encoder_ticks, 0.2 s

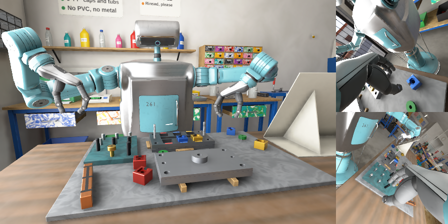R joints 65 63 -22 104 112 -102 -43, 429 -315 1036, 0 0 -100, 9 100 0, 41, tips 15 19 124, 24 75 125, 6 75 125. L joints 110 68 -92 113 133 -87 -80, 370 254 983, 0 -3 -100, 57 82 -2, 44, tips 15 -17 124, 23 -76 125, 7 -77 126. Torso joints 233. Base. Camera 1033 -118 1136, -96 18 -19, 18 98 0
2792,2765,1794,3233,3322,886,1560,41,15,19,124,24,75,125,6,75,125,3297,2827,1005,3332,3562,1059,1143,44,15,-17,124,23,-76,125,7,-77,126,233,0,0,2048

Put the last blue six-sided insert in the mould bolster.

2793,2764,1794,3233,3321,886,1560,41,15,18,124,24,76,125,6,75,125,3253,2901,989,3368,3521,1101,1138,44,15,-17,124,24,-77,126,7,-77,126,232,0,0,2048
